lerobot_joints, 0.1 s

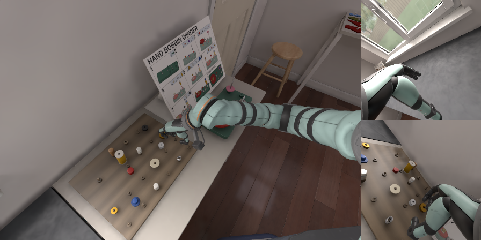R joints -5 45 16 122 62 -99 67, 384 -449 83, -1 5 -100, 90 -44 -3, 27, tips 14 12 90, 13 66 92, 5 36 62. L joints 68 -15 26 106 42 -162 56, 538 159 318, 0 0 -100, -100 0 0, 81, tips 13 10 103, 18 -89 104, 3 -90 105. Torso joints 266. Base. Camera 402 -136 612, -7 -60 -79, -100 8 3
{"right_j1.pos": -5.1, "right_j2.pos": 44.7, "right_j3.pos": 15.6, "right_j4.pos": 122.2, "right_j5.pos": 61.5, "right_j6.pos": -99.4, "right_j7.pos": 66.9, "right_grip.pos": 33, "right_thumb_x.pos": 13.5, "right_thumb_y.pos": 12.0, "right_thumb_z.pos": 90.4, "right_index_x.pos": 13.3, "right_index_y.pos": 66.4, "right_index_z.pos": 91.5, "right_middle_x.pos": 5.1, "right_middle_y.pos": 36.5, "right_middle_z.pos": 62.0, "left_j1.pos": 68.1, "left_j2.pos": -15.5, "left_j3.pos": 26.0, "left_j4.pos": 106.4, "left_j5.pos": 42.4, "left_j6.pos": -162.1, "left_j7.pos": 56.3, "left_grip.pos": 100, "left_thumb_x.pos": 12.8, "left_thumb_y.pos": 10.3, "left_thumb_z.pos": 103.3, "left_index_x.pos": 17.8, "left_index_y.pos": -89.0, "left_index_z.pos": 104.3, "left_middle_x.pos": 3.4, "left_middle_y.pos": -89.5, "left_middle_z.pos": 105.3, "t1.pos": 265.6, "forward.pos": 0.0, "left.pos": 0.0, "turn_left.pos": 0.0}

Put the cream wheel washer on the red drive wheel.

{"right_j1.pos": 3.8, "right_j2.pos": 42.2, "right_j3.pos": 7.9, "right_j4.pos": 118.7, "right_j5.pos": 55.6, "right_j6.pos": -103.0, "right_j7.pos": 71.1, "right_grip.pos": 33, "right_thumb_x.pos": 13.5, "right_thumb_y.pos": 12.1, "right_thumb_z.pos": 90.3, "right_index_x.pos": 12.9, "right_index_y.pos": 66.0, "right_index_z.pos": 91.4, "right_middle_x.pos": 5.1, "right_middle_y.pos": 36.5, "right_middle_z.pos": 61.9, "left_j1.pos": 68.0, "left_j2.pos": -15.5, "left_j3.pos": 25.9, "left_j4.pos": 106.5, "left_j5.pos": 42.5, "left_j6.pos": -162.0, "left_j7.pos": 56.3, "left_grip.pos": 100, "left_thumb_x.pos": 12.8, "left_thumb_y.pos": 10.3, "left_thumb_z.pos": 103.3, "left_index_x.pos": 17.8, "left_index_y.pos": -89.0, "left_index_z.pos": 104.3, "left_middle_x.pos": 3.4, "left_middle_y.pos": -89.5, "left_middle_z.pos": 105.3, "t1.pos": 266.3, "forward.pos": 0.0, "left.pos": 0.0, "turn_left.pos": 0.0}
